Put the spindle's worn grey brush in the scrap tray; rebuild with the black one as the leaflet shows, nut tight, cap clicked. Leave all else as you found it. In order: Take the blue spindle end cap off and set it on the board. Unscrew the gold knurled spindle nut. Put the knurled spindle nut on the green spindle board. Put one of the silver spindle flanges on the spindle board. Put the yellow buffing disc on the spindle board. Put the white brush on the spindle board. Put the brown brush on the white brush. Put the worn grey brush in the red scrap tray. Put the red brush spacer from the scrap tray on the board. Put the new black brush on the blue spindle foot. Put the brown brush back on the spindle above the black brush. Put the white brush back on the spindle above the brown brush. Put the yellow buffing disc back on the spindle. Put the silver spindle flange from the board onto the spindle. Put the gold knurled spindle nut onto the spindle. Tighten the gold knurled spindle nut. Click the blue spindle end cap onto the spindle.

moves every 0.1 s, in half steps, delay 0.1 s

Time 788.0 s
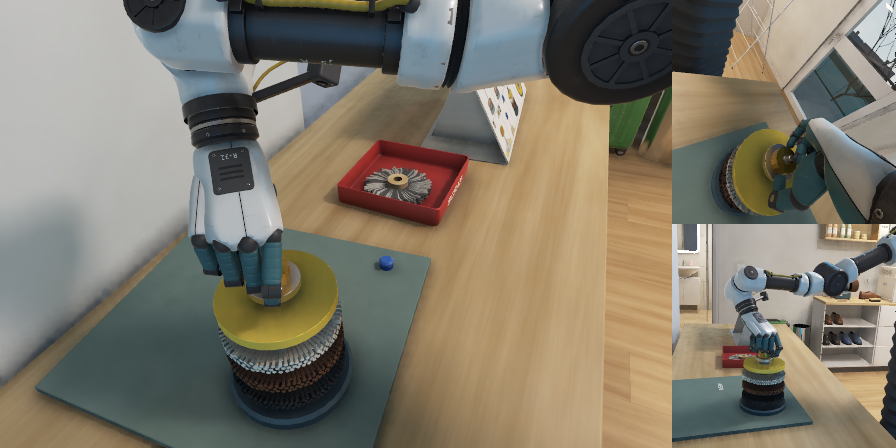C538 R479574323500600500522500402027t516518607i516576608m506544575r490540566l479539559e545516323

hold
Ri500495500
Rt500498500
Rt499501499i500497499m500500499
Rt500505498i501494498m500500497r500500497l500500498
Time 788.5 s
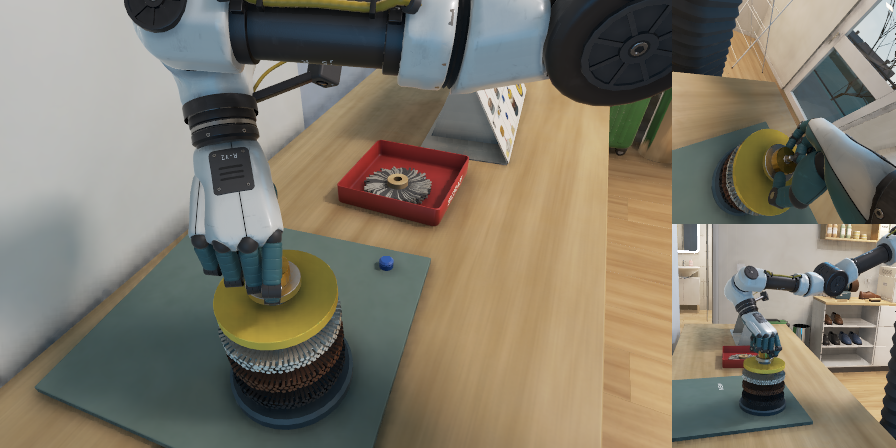C538 R479574323500600500522500402022t517520607i517571608m506544575r490540566l479539559e545516323

R505496498500506500500t500507498i501493497
R504496500500524500500t500503499i500496498m500500497r500500497l501500497
R504496500500540500500t500504499i500496499m500500497r500500497
R504496500500548500500i501495499m500500497r500500497l501500498
